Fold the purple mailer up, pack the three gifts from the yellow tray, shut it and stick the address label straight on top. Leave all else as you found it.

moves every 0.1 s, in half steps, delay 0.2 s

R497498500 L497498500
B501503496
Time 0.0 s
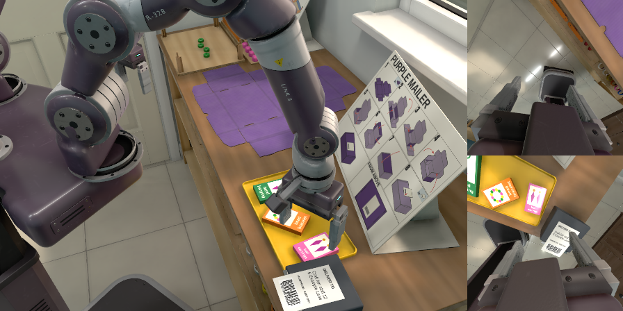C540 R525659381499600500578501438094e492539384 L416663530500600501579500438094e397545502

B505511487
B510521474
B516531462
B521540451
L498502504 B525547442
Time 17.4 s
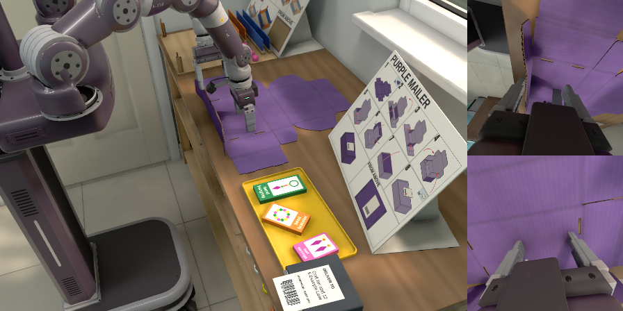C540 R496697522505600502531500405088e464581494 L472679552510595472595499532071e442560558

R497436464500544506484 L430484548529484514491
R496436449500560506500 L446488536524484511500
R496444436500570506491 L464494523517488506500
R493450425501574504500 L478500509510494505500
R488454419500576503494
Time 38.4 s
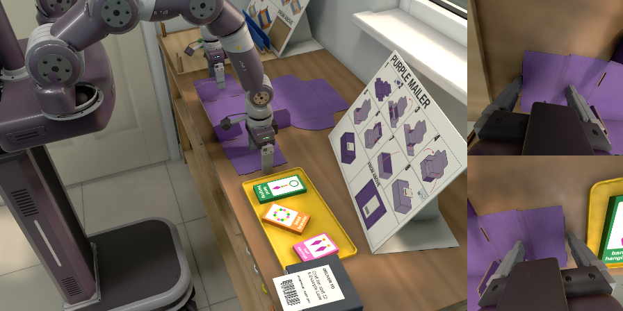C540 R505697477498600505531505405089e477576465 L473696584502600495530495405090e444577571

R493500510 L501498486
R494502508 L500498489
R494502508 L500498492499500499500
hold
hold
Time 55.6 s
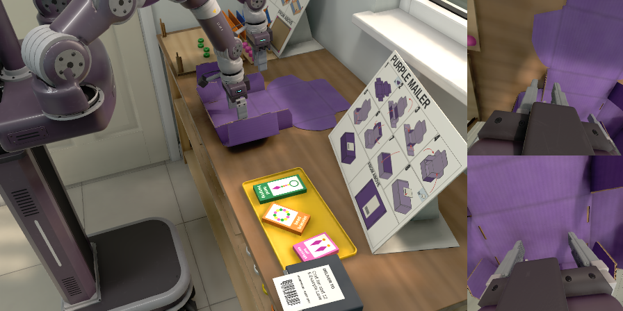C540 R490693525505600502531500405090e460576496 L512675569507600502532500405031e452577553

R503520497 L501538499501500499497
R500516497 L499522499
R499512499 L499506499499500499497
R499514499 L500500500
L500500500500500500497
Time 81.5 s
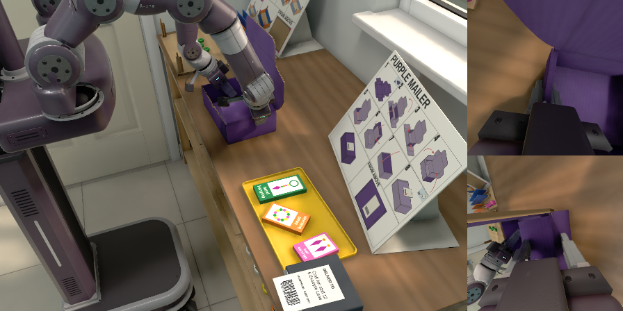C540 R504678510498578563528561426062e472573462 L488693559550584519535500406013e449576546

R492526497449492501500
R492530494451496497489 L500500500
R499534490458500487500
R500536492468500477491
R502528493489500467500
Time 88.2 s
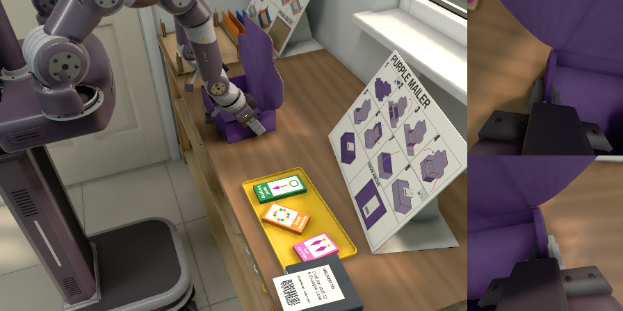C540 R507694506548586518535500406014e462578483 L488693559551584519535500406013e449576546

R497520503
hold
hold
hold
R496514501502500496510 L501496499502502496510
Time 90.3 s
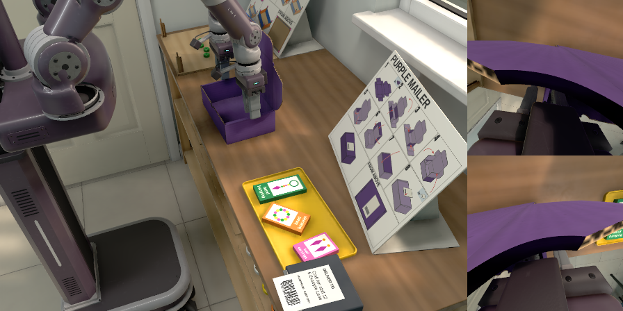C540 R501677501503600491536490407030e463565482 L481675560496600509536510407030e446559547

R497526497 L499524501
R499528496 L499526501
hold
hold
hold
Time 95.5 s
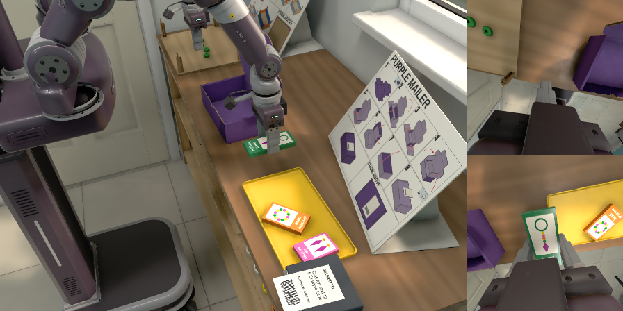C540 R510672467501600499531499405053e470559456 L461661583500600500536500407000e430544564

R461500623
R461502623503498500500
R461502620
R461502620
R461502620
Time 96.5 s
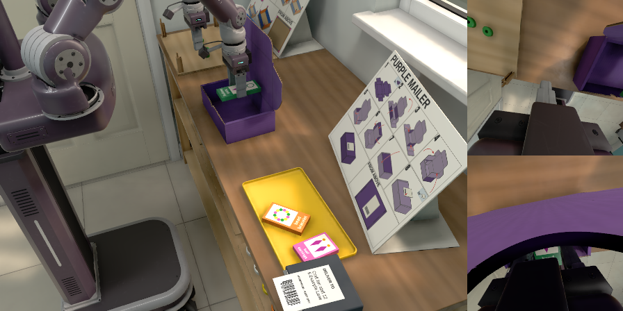C540 R490673532500600499535499406053e456566494 L461661583501600500536500407000e430544564

R490500525
hold
hold
hold
hold
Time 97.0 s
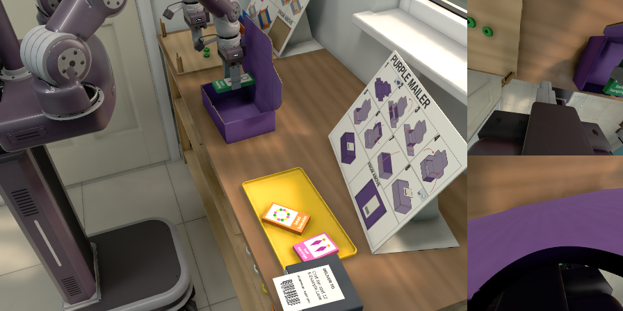C540 R487674542500600500535500406053e453571500 L461661583501600500536500407000e430544564

R499498499
hold
hold
R499498496
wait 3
R499512499
R499530499
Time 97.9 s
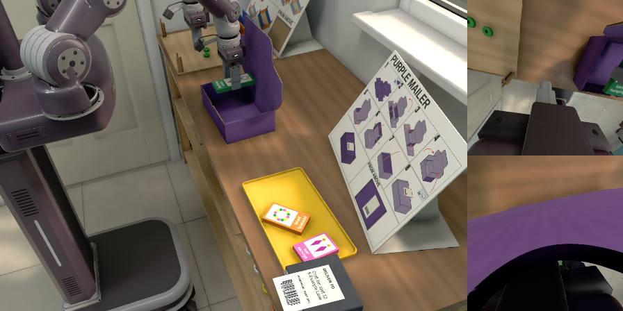C540 R487674541500600500535500406053e453571500 L461661583501600500536500407000e430544564

R499554499
R499572499
R499574499
R500566497
R500544497
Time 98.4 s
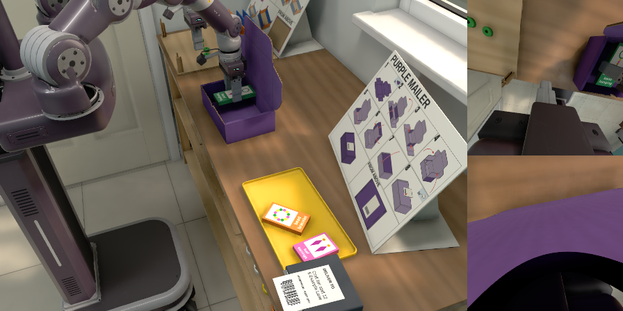C540 R487685542500600499535499406053e454580502 L461661583501600500536500407000e430544564

R499524499501500499515
hold
R499500499
hold
hold
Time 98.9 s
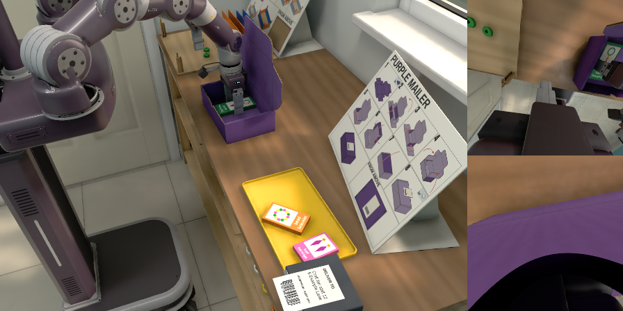C540 R487696542500600499535499406068e455590502 L461661583501600500536500407000e430544564

hold
R499482499
R499460496
R499432496
R500410492
R505410471
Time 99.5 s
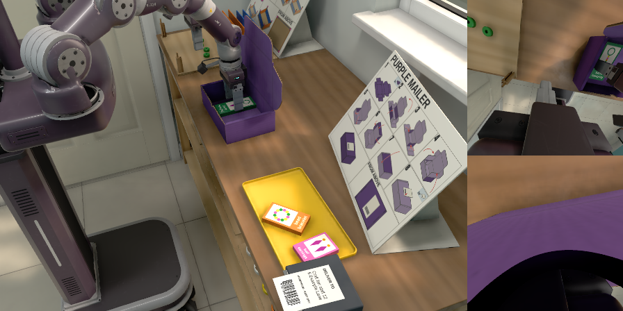C540 R487690541500600500535500406068e455586502 L461662583501600500536500407000e430544564

R514424444499502501503
R523452413499504501500
R530474391499506501509
R533488377499506501500
R535492373499506501500
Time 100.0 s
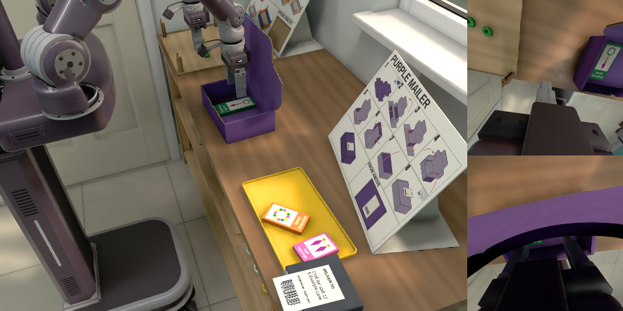C540 R491672528500600500533500406077e455566494 L461662583501600500536500407000e430544564

R534494371499508501500
R532496370499512501500
R532500370499518499500
R529506372499524499500
R527514372497532500500
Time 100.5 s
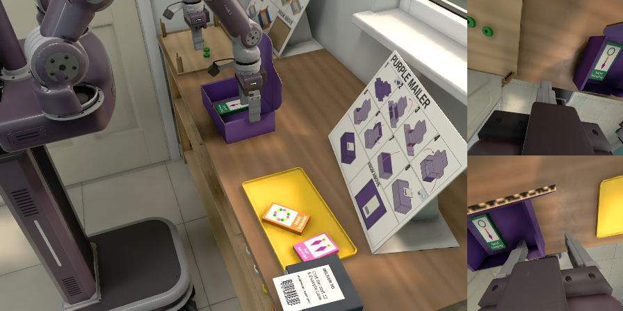C540 R501670494500600501525501403077e463557475 L461661583501600500536500407000e430544564

R524518369497540500500
R525518371497542500500
R525518371497542500500
R525520371499542499500
R524520372499542499500
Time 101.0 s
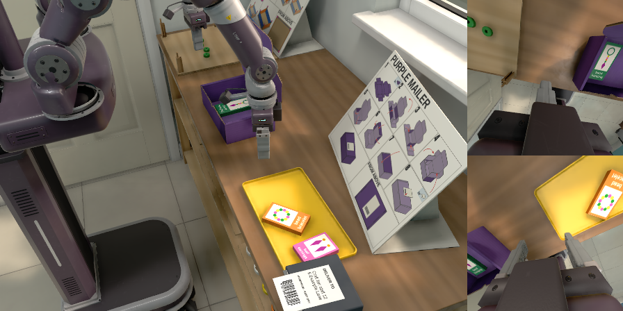C540 R508674460500600500492500400077e469558455 L461661583501600500536500407000e430544564

R524518375497542500500
R522516385497538500500
R515512413499528499500
R511506444499518499500
R504502472497510500500
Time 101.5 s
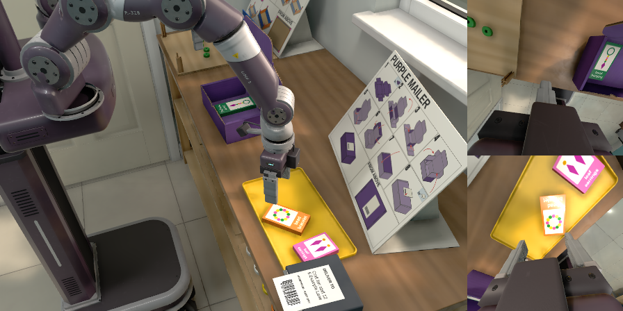C540 R515680428499600501457500410077e474565434 L461661582501600500536500407000e430544564

hold
R499498499
hold
R500502500
R504516496
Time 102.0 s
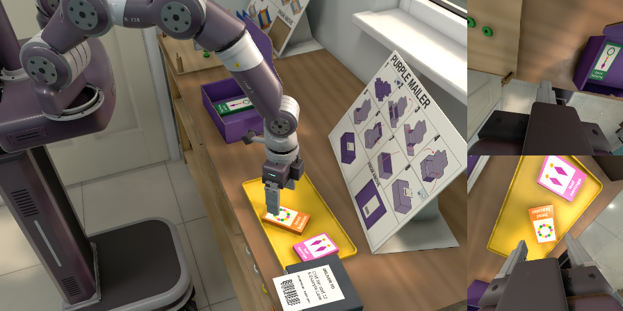C540 R516680423499600500451500413077e474567430 L461661583501600500536500407000e430544564

R510534493501502499500
R512552492
R507558493
R502550496
R499532499500500497468
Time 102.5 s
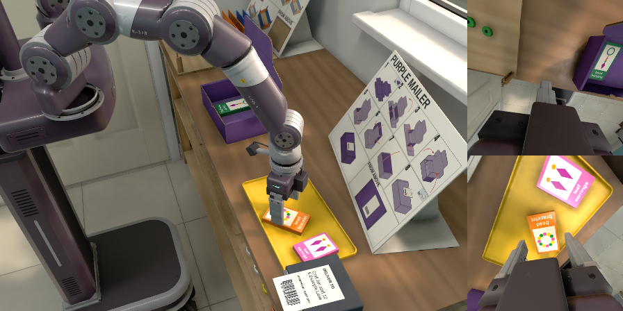C540 R518690421499600500451500413077e477574429 L461661582501600500536500407000e430544564

R500514500
hold
hold
hold
hold
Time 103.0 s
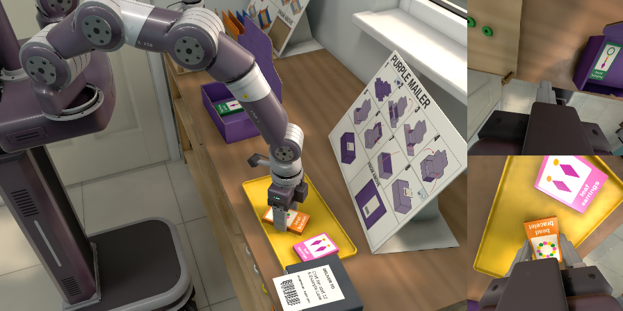C540 R518696421500600501451501413055e478581428 L461661582501600500536500407000e430544564

R497486503
R495470510
R492446527500498500500
R488426546499494501500
R483418573499486501500
R479420593501478501500
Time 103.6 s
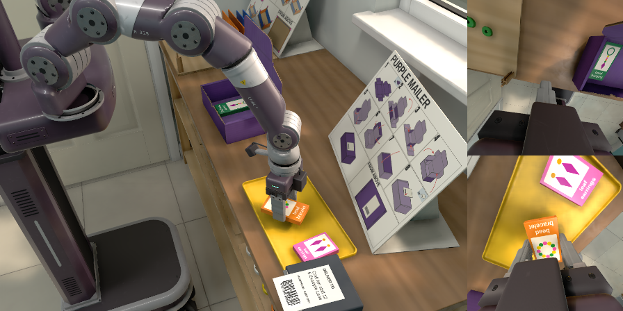C540 R518688425501600500452501412055e477575430 L461661582500600500536500407000e430544564

R476440607501466501500
R474462616501452501500
R472480626500440503500
R472492629500434503500
R472496632501434501500
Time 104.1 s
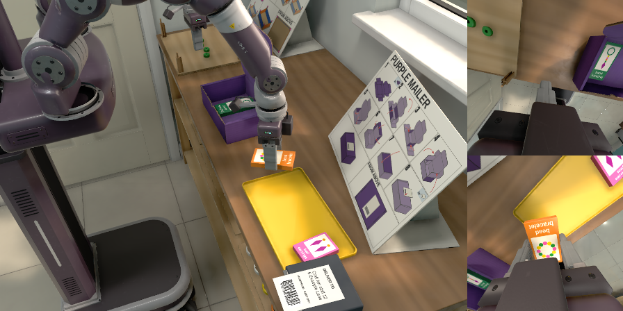C540 R512672452501600499481500402055e471558446 L461661583500600500536500407000e430544564

R471498630503440500500
R468500627503456500500
R466502626501474501500
R465504622501486501500
R464504620
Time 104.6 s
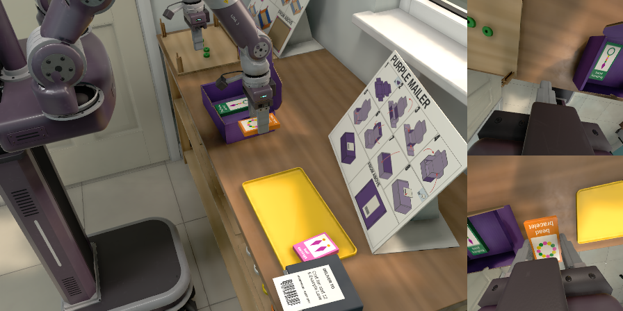C540 R504672487501600499531499405055e466558467 L461661583501600500536500407000e430544564

R465504616
R467504606
R474502581
R484500553
R490500525503500500500
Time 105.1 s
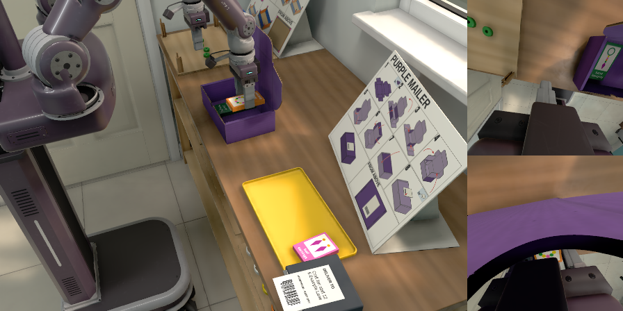C540 R496673517500600499535499406055e460563486 L461661583501600500536500407000e430544564

hold
hold
hold
R499514499
R499532499
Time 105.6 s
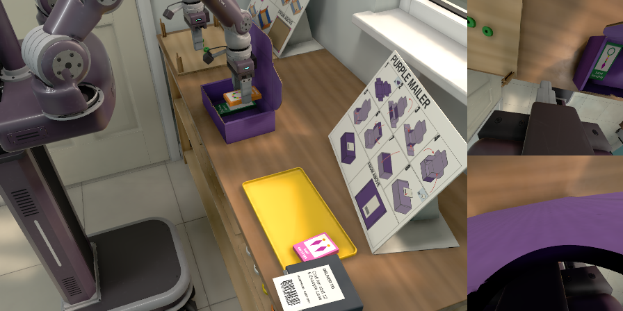C540 R494673522500600500535500406055e459565489 L461661583501600500536500407000e430544564

R499556499
R500572500
R500574500
R499564499
R499544499
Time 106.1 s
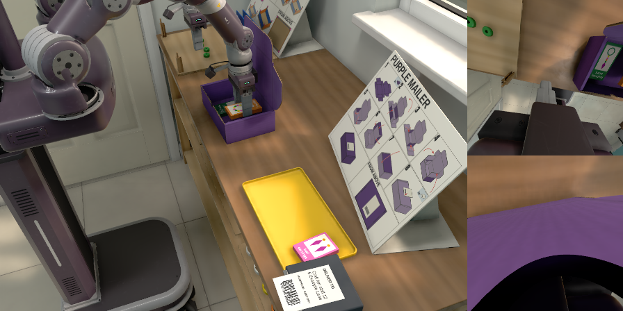C540 R494687522500600499535500406055e461574492 L461661583501600500536500407000e430544564

R499524499501500499515
hold
hold
hold
hold
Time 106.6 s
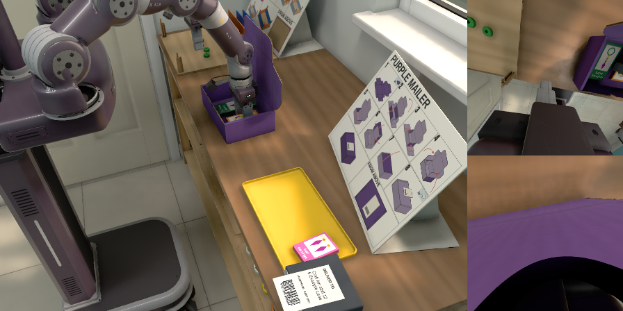C540 R494696522500600500535500406055e462583493 L461661583501600500536500407000e430544564

hold
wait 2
R500482497
R499460496
R499428496
R499408490500500500504
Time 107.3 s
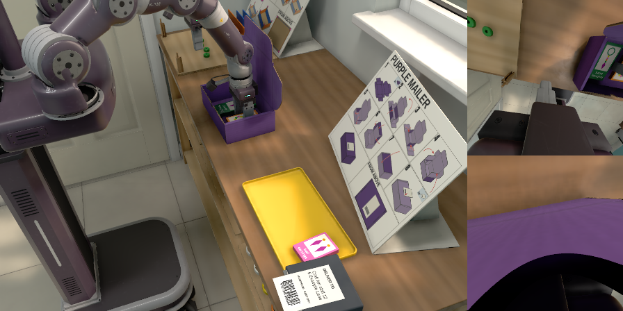C540 R494695522500600500535500406070e462582493 L461662583501600500536500407000e430544564

R504408466
R511424438
R521452405
R529474381499498501500
R531488368
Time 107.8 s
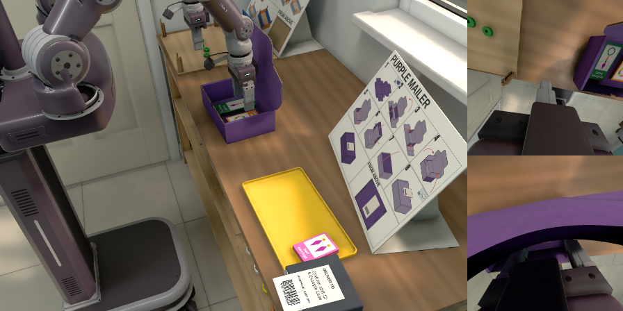C540 R496674515501600501535500406074e460563486 L461662583501600500536500407000e430544564

R532496367
R534500366497498500500
R535504367
R537506366497498500500
R537508366497498500500
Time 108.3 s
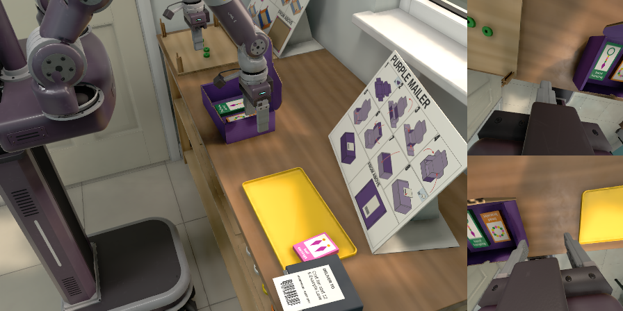C540 R504670485500600501536501407074e466556466 L461661583501600500536500407000e430544564

R537508366497498500500
R537508366497498500500
R537506366497498500500
R535506367497498500500
R538506367
